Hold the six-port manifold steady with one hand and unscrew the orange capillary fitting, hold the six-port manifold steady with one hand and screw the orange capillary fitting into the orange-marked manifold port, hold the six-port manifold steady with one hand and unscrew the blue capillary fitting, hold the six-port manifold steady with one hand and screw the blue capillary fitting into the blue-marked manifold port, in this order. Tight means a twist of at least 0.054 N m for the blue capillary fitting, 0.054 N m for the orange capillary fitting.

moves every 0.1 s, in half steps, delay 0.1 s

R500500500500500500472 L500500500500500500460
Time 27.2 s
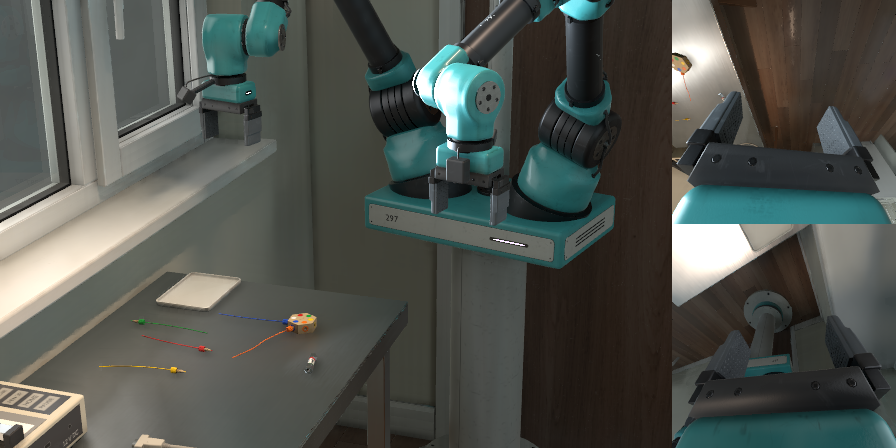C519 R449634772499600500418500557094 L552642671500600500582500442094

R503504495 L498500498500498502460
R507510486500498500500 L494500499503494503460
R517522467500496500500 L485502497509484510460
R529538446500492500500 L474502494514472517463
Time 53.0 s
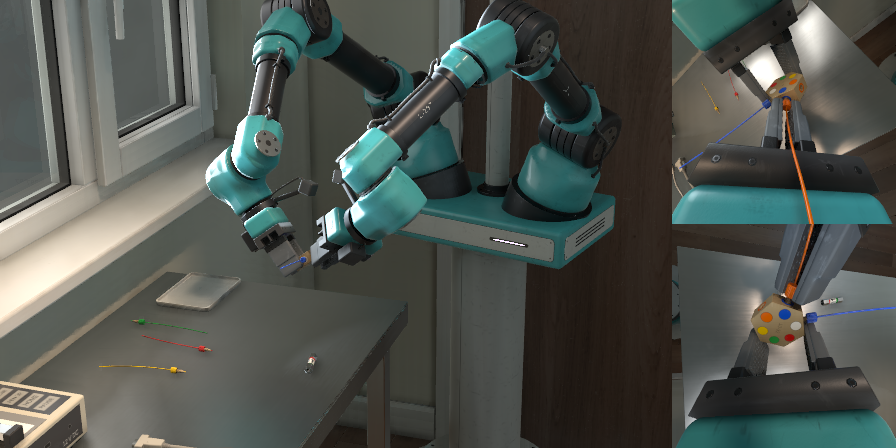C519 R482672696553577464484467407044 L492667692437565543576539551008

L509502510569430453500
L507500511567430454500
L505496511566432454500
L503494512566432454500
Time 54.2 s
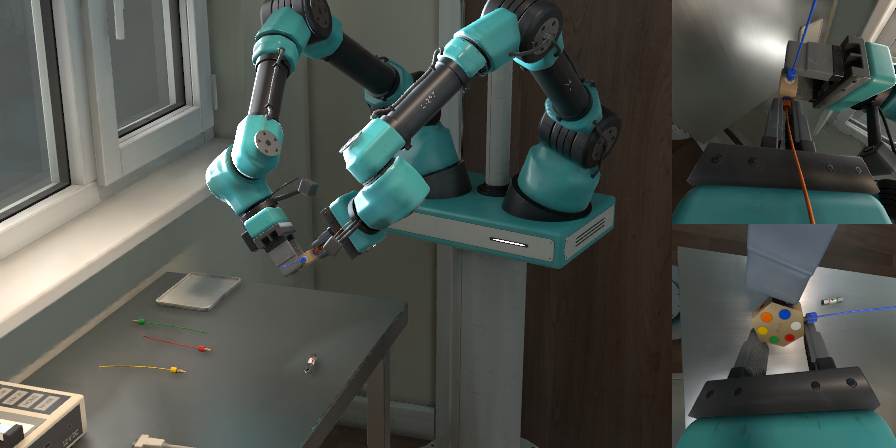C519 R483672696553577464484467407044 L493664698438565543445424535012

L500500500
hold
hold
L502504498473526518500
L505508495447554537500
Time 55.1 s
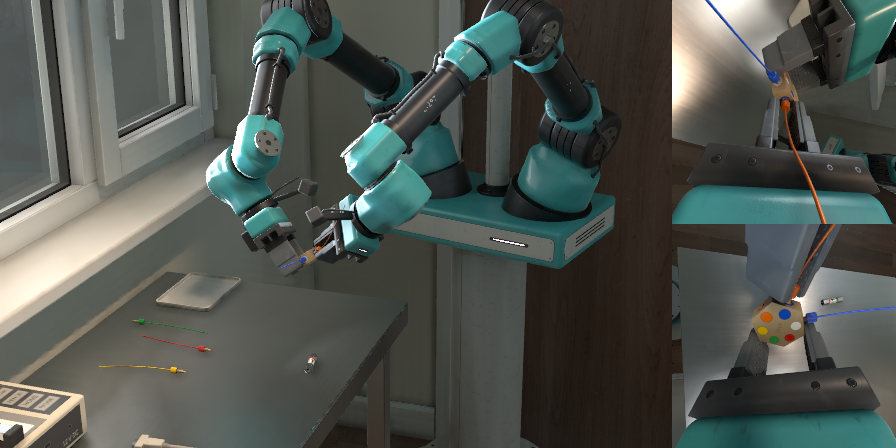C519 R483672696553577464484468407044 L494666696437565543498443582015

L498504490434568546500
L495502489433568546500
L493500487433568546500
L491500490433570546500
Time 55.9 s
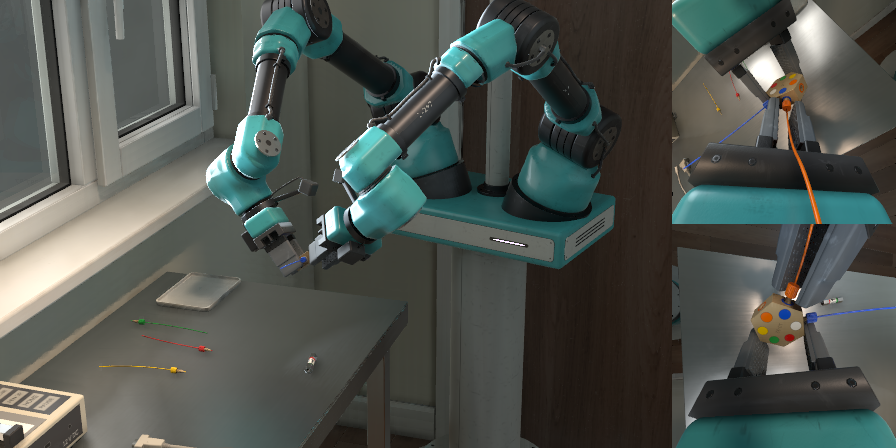C519 R483672696553577464484468407044 L491666692438565543578553533015

L492490500433568546500
L492490502433570546500
L493490504433570546500
L493492506434568546500
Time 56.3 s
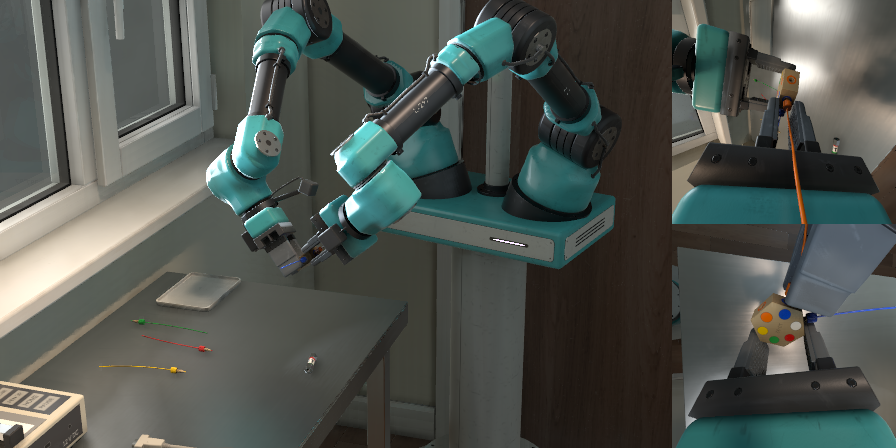C519 R483672696553577464484468407044 L489664692438565543553576462015

L496492509434568546500
L498492511434568546500
L500492510434568546500
L502494510436566543500
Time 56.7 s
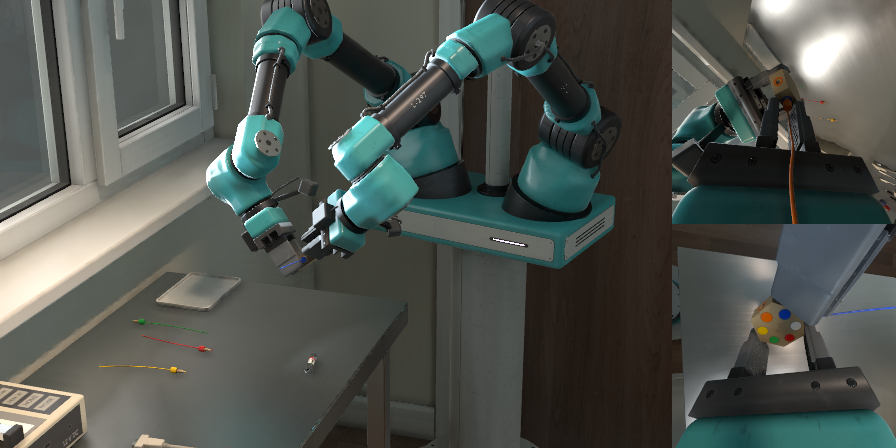C519 R483672696553577464484468407044 L488662694438565543496553415015

L503496512434568544500
L505498511434568546500
L509500510436568545500
L510500508436568545500
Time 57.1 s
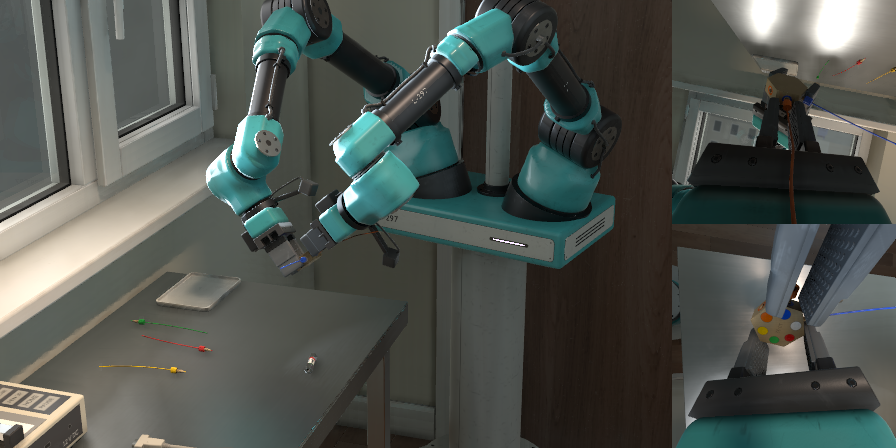C519 R483672696553577464484468407044 L489662696438565543443500418015

L510504508434568546500
L510506506434566546500
L509506504438564543500
L507504503454548531500
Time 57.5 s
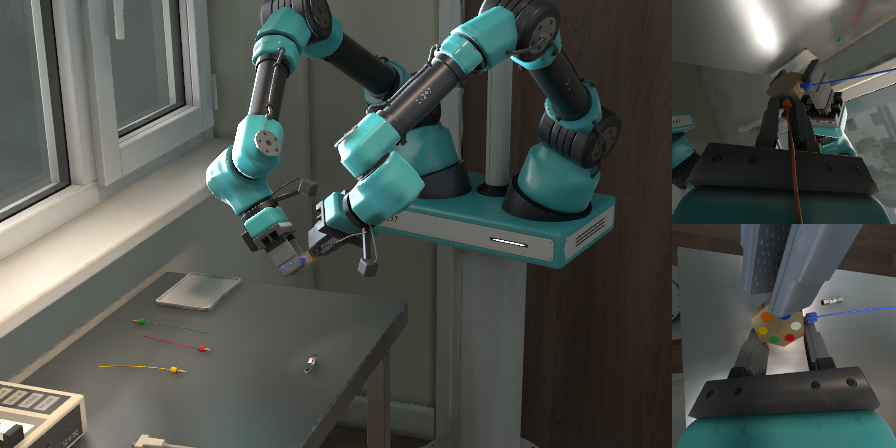C519 R483672696553577464484468407044 L491663698438565543422447468015

L504502501471528519485
L502502500488512509500
L500500500
hold
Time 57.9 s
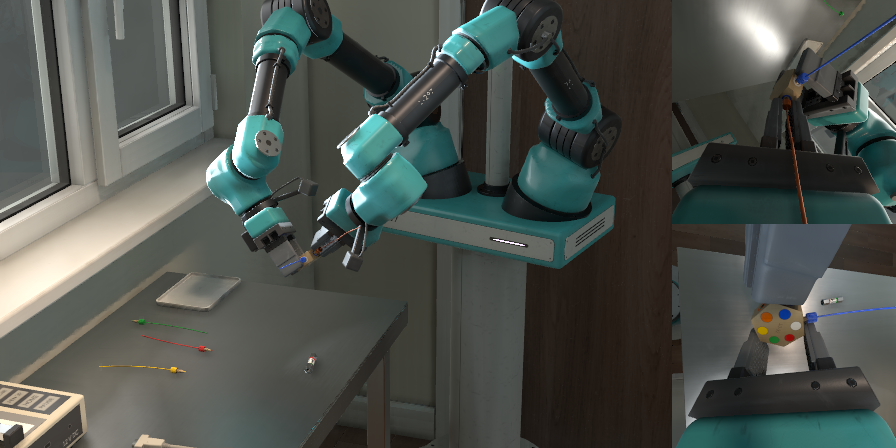C519 R483672696552577464484468407044 L492663698438565543426433494009

hold
hold
L496498499527474482500
L491494498553446463500
L491494496562434457500
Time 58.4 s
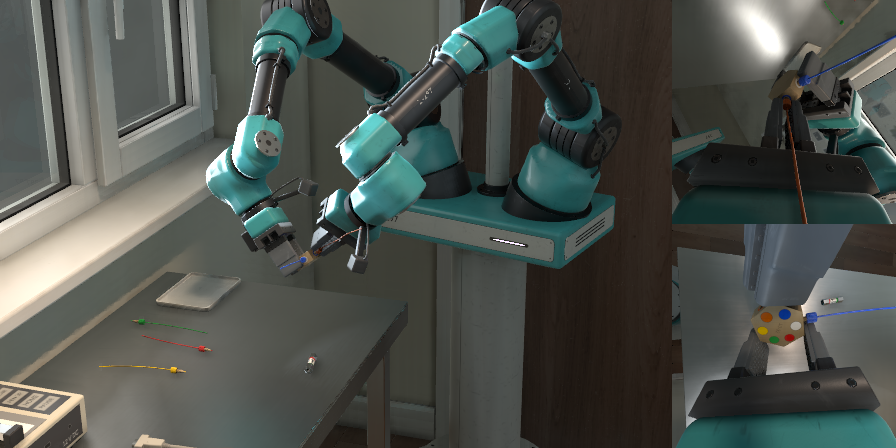C519 R483672696553577464483468407044 L492663698438565543422443475008

L490496494564434457500
L492498492566434456500
L491500490564432457500
L493500489564432455500
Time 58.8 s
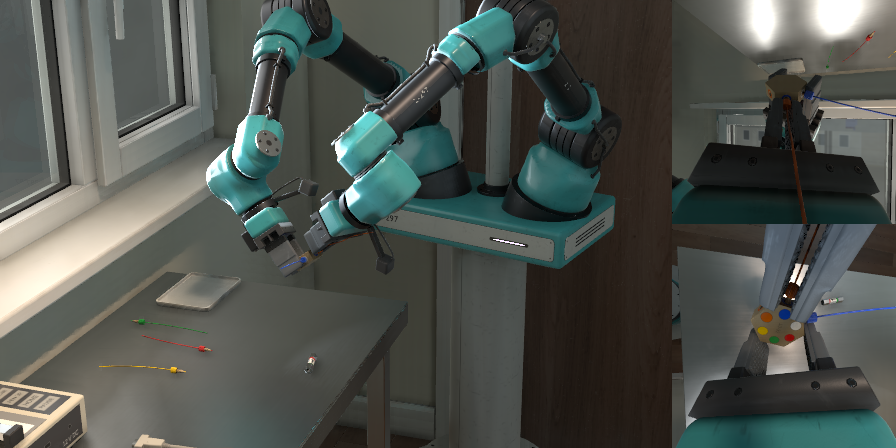C519 R483672696552577464484468407044 L490662696438565543438493422008

L495502489564432457500
L495504489564432457500
L498506490564434457500
L500508490566432454500
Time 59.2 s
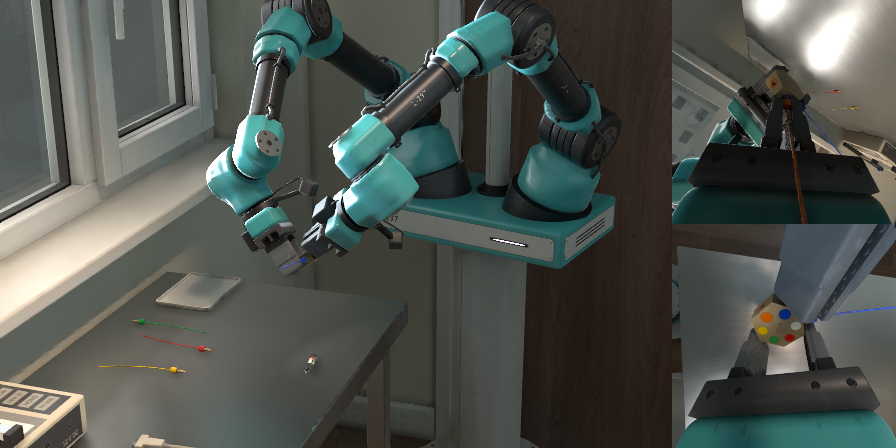C519 R483672696553577464484467407044 L489662694438565543490548413008

L502508491566432454500
L505508493566430454500
L505510495566430454500
L507510496567430454500
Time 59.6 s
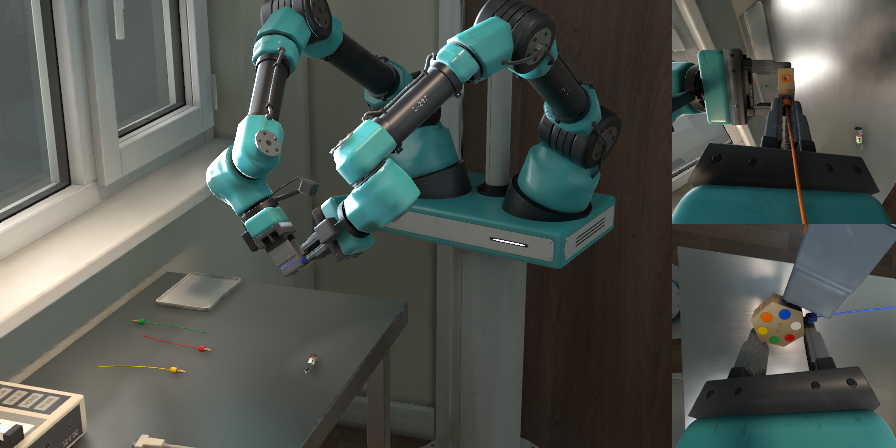C519 R483672696553577464484467407044 L489664692438565543548576455008

L510510498569428452500
L511508502567430454500
L509508504567430454500
L510506506567430452500
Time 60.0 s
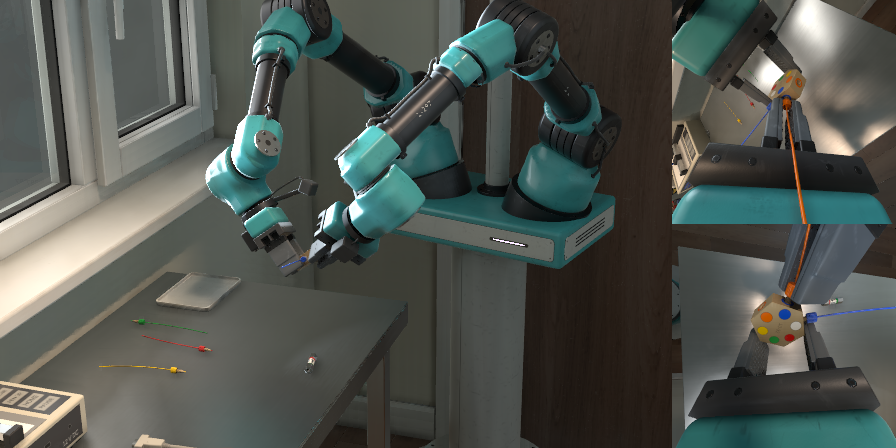C519 R483672696553577464484467407044 L491666692437565543578557527008

L510504508567430452500
L510502510567430452500
L509502510567430454500
L507498511566432454500
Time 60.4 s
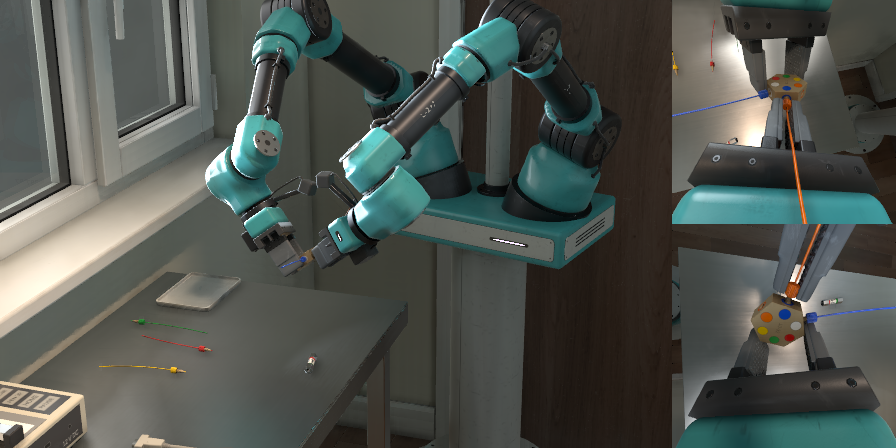C519 R483672696553577464484467407044 L493667693438565543559503581008

L505496511566432454500
L503494512564432455500
L500494510564434455500
L498494511564434457500
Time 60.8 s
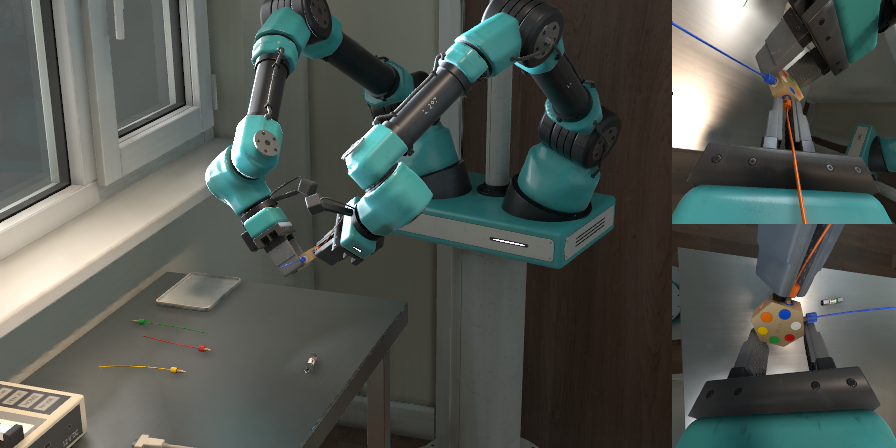C519 R483672696553577464484467407044 L494666696438565543505448585008

L498492509564434457500
L497492507562436457500
L497494503546452467500
L496496501529470481510
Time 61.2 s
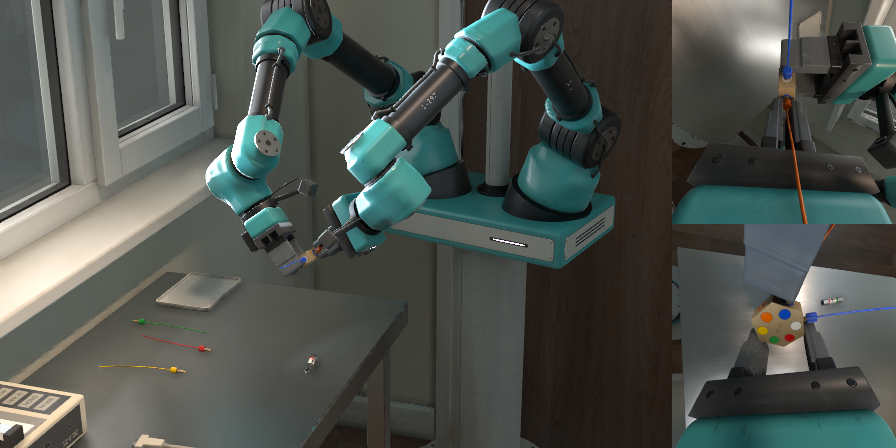C519 R483672696553577464484468407044 L494665697438565543451424544008

L498498500512488491507
hold
hold
hold
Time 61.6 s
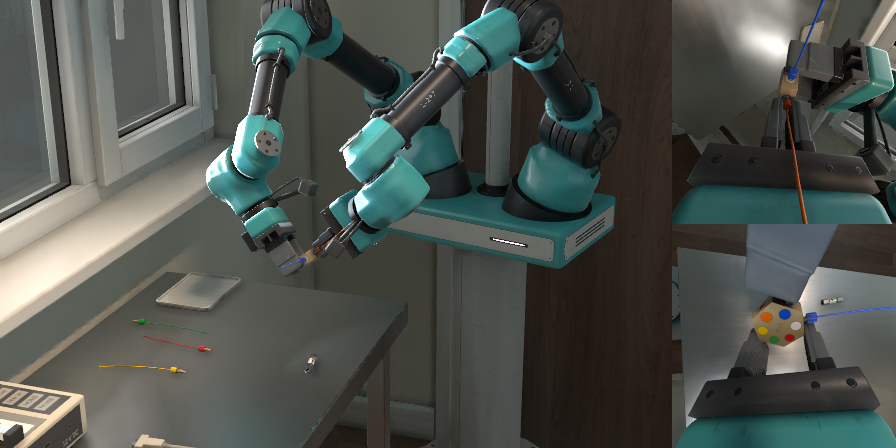C519 R483672696553577464483468407044 L493664698438565544443424533008

hold
hold
hold
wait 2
L502504498473526518500
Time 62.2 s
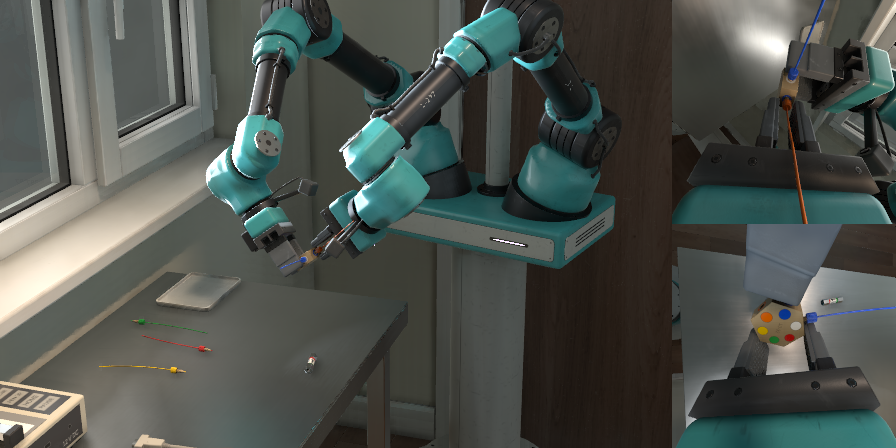C519 R483672696553577464484468407044 L493664698438565543443424533015

L505508495447554537500
L505510493436566545500
L502508491436568545500
L502508489436566543500
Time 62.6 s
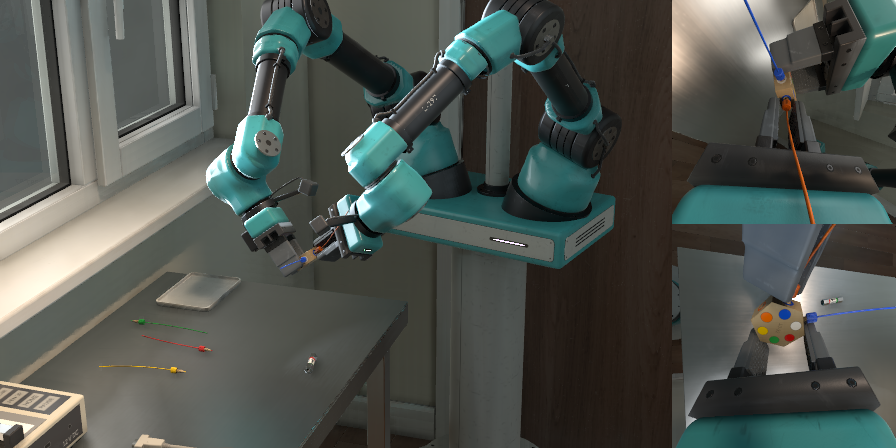C519 R483672696553577464484468407044 L494666696438565543484435574015

L500506490434568546500
L497504488436568545500
L495504489434568546500
L493502489433568546500
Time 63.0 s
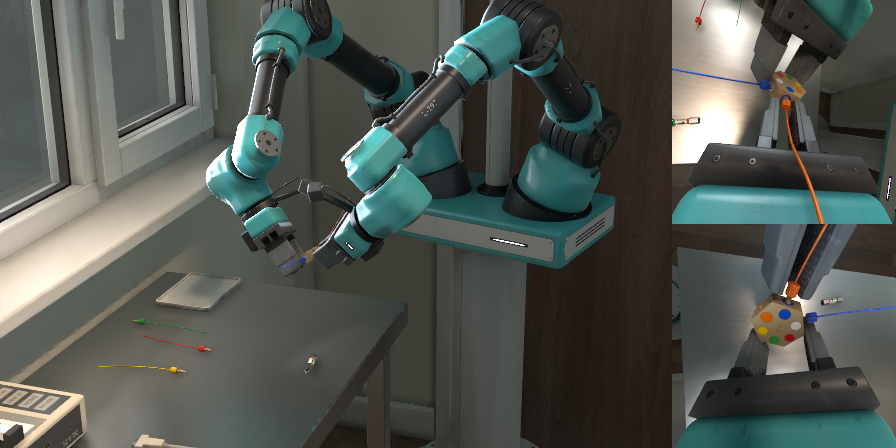C519 R483672696553577464484468407044 L494667694438565544543481589015

L491498490433570546500
L490496492434570546500
L490496494433570546500
L491494496433568546500
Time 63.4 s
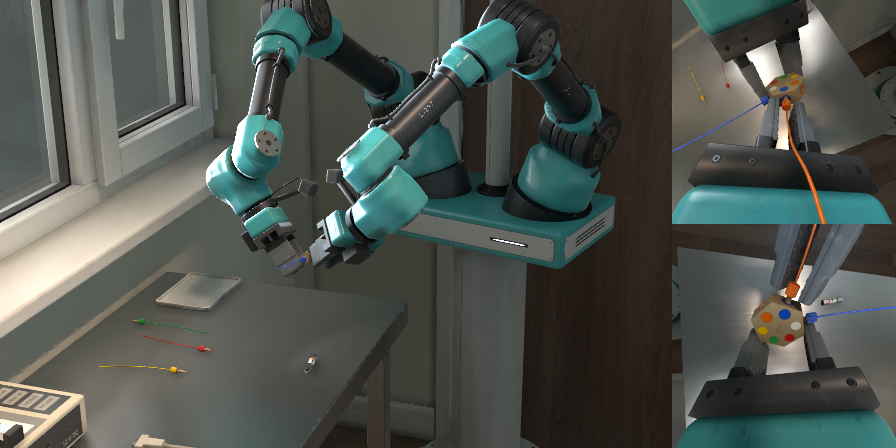C519 R483672696553577464484468407044 L492666692438565544577541549015

L489492498433570546500
L490492500433570546500
L492492502433570548500
L493490504434570546500
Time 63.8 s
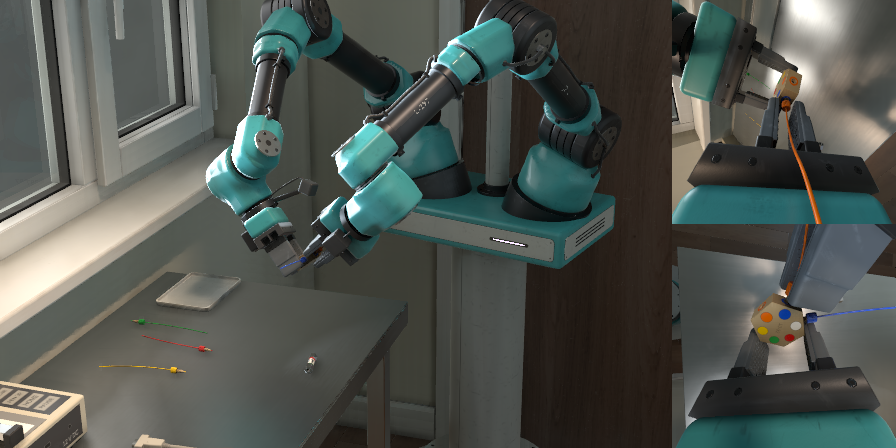C519 R483672696553577464484468407044 L490665692438565543563574478015

L493490506434568546500
L495490507434568546500
L500492508434568546500
L500494510436568543500
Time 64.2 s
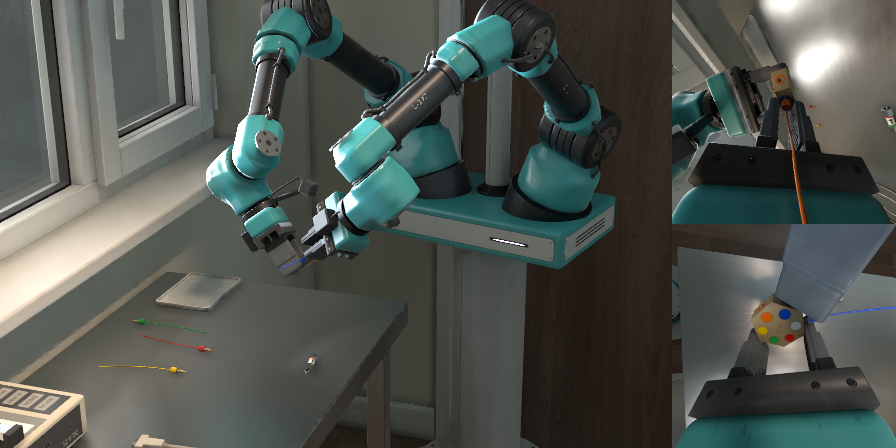C519 R483672696553577464484468407044 L489663693438565543511562422015

L501494512436566543500
L503496512434566546500
L507498511436566545500
L509500510436568543500
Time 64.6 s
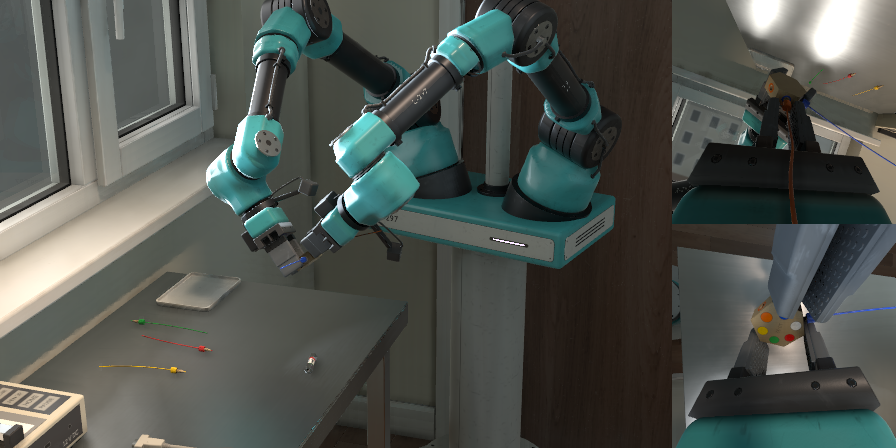C519 R483672696553577464484468407044 L489662695438565543454514412015

L508500508436568543500
L508504508436566545500
L510506506436566545500
L509506504438564543500
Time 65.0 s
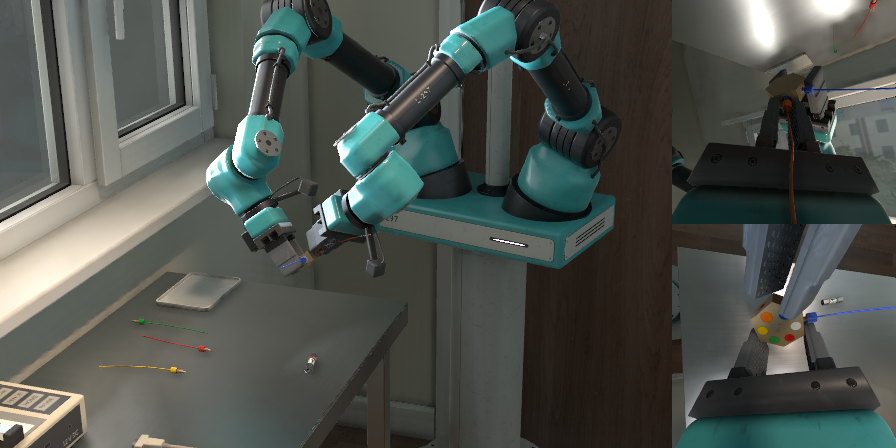C519 R483672696553577464484468407044 L491662697438565543423458452015

L507504503452550533500
L504502501473528518485
L502500500488512509500
L500500500
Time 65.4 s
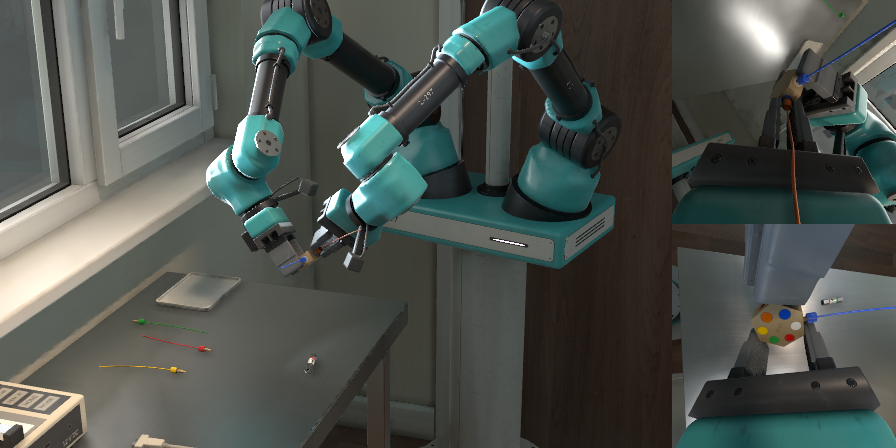C519 R483672696553577464484468407044 L492663698438565543426434493009

L500500500500500500500
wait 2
L496498499527472482500
L491494498553446463500
L491494496564436457500
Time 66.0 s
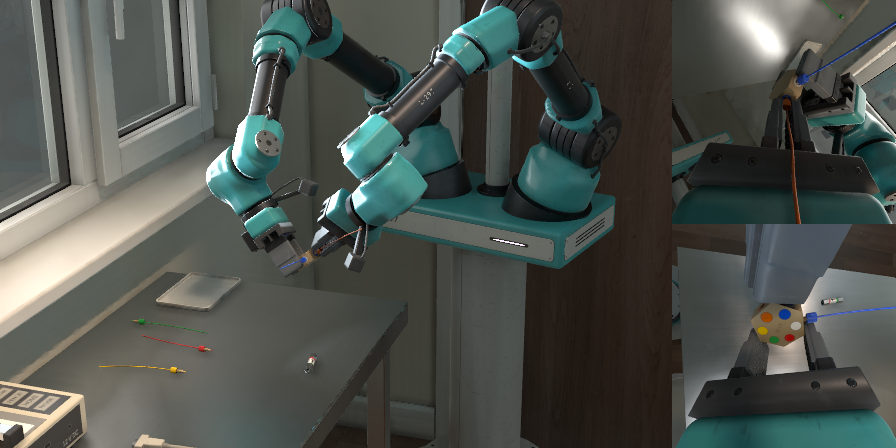C519 R483672696553577464484468407044 L492663698438565543423438482008

L490496494566432454500
L492498492564432455500
L491498490564432457500
L493500489564432457500
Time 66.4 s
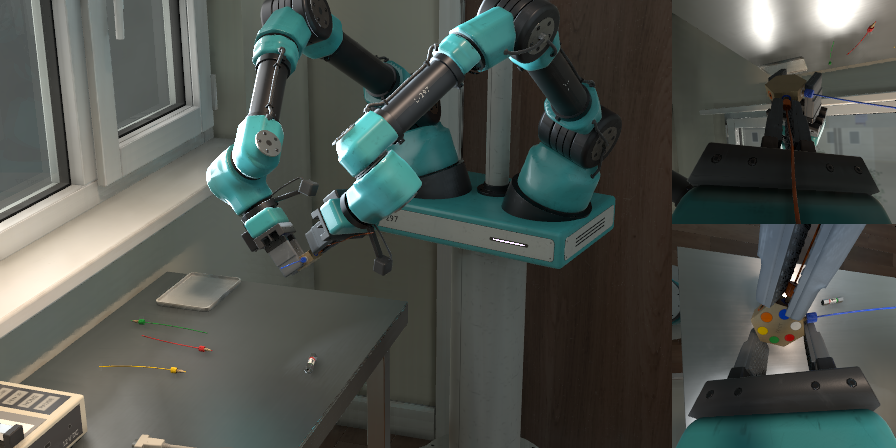C519 R483672696553577464484468407044 L490662696438566543434486426008

L495502489566432454500
L497504488564434457500
L498506490566432454500
L500506490564432455500
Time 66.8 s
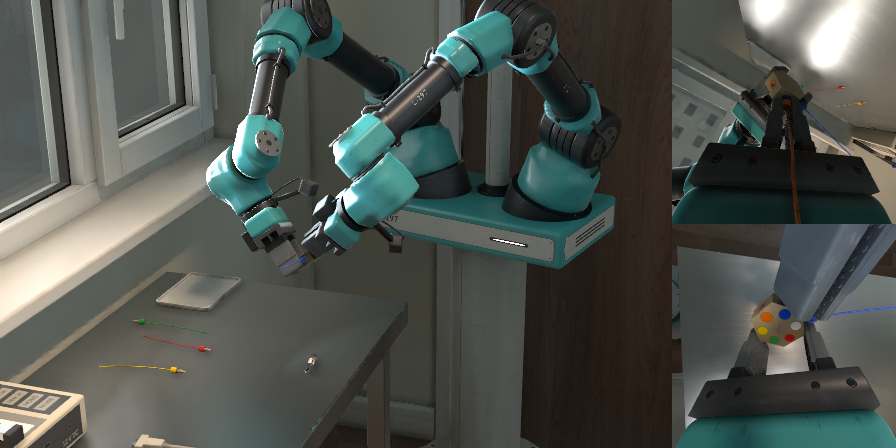C519 R483672696552577464484467407044 L489662694438565544482542411008

L502508491566430454500
L505510493566430454500
L505510495567430454500
L507510496567430454500
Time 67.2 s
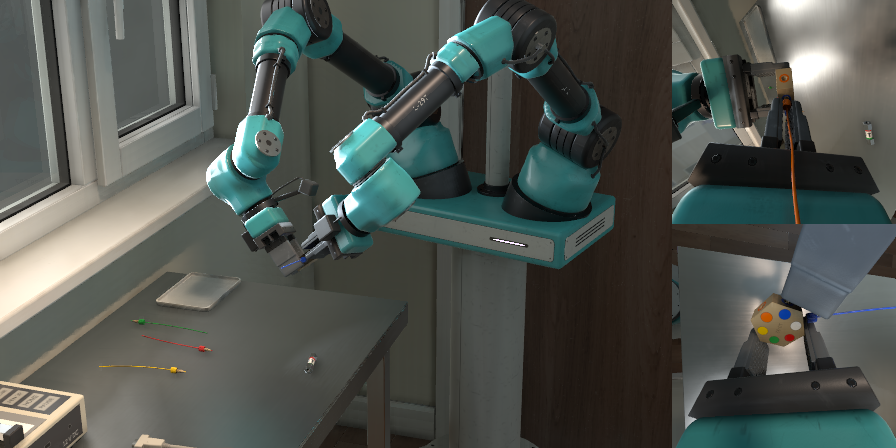C519 R483672696553577464484467407044 L489664692438565543542575448008

L510510498569428452500
L510508500567430452500
L511506504567430452500
L510506506566430454500
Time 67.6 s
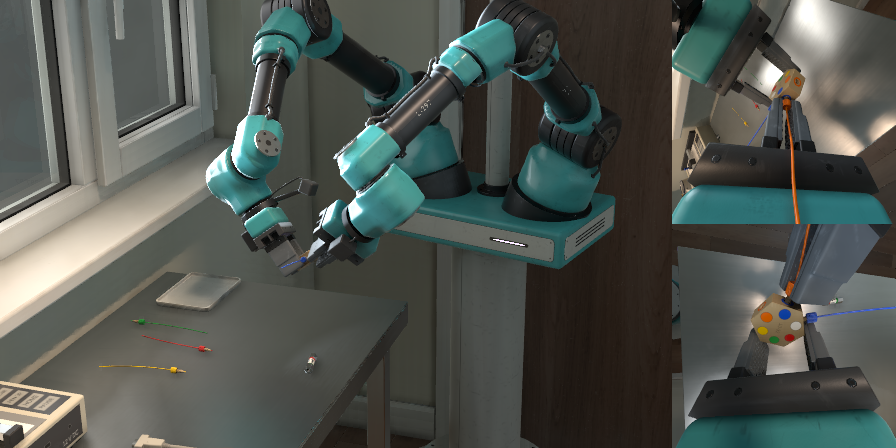C519 R483672696553577464484467407044 L491666691438565544577561518008

L510504508567428454500
L510502508569430452500
L509500510567432454500
L507498511566432454500
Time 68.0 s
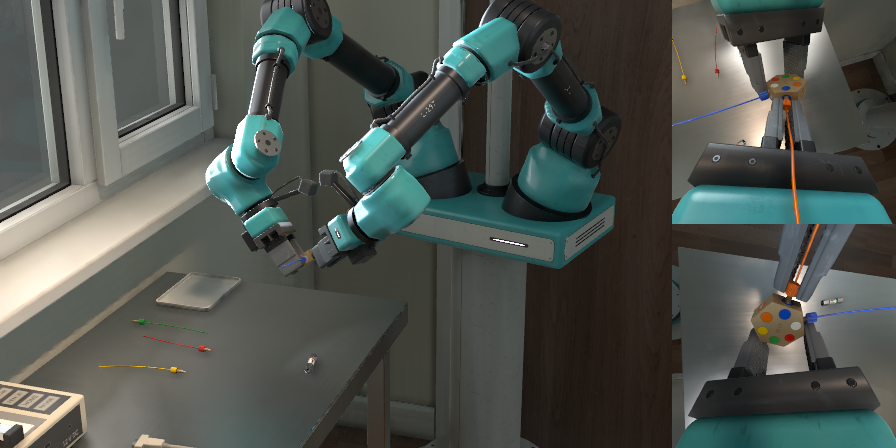C519 R483672696553577464484467407044 L493667693438565543563510577008

L505496511564432455500
L503494512564432455500
L500494510564434455500
L498492511564434457500
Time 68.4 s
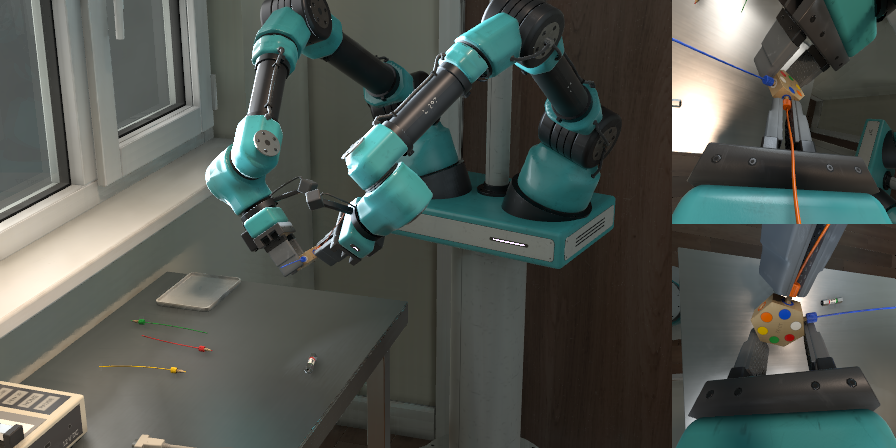C519 R483672696553577464484467407044 L494666695438565543512454588008

L498492509566432456500
L495490507564434457500
L495492505548450467500
L497496503527472482510
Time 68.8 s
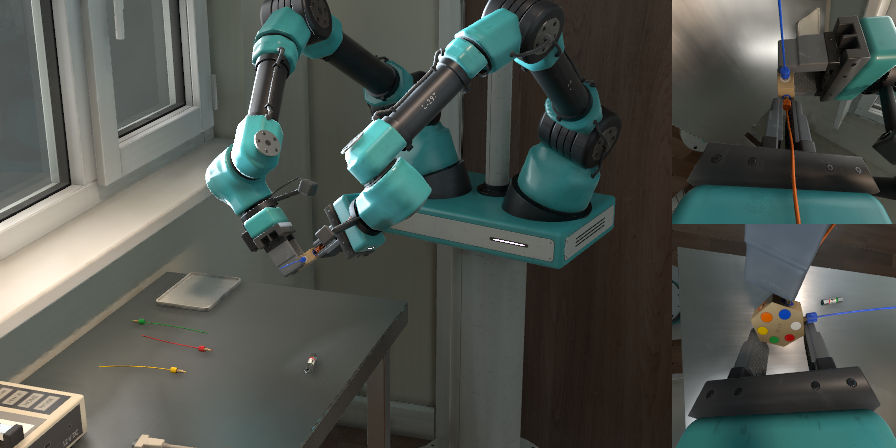C519 R483672696553577464484467407044 L494665697438565543455425548008

L498498500513488493507
hold
hold
hold
